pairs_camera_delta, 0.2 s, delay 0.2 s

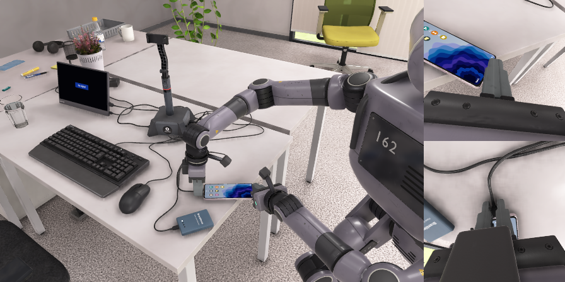R -43 157 1059, 0 82 58, 1 -58 82, 11. L 140 150 1050, -28 -12 95, 94 -24 24, 0. Camera 752, -3 -82 -58

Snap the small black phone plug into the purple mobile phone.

R: position x=+9 y=+2 z=+0 rotation rx=+0.1 ry=+0.8 rz=-1.7 grip=-11 | L: position x=-11 y=+1 z=-3 rotation rx=-0.1 ry=-1.6 rz=+0.1
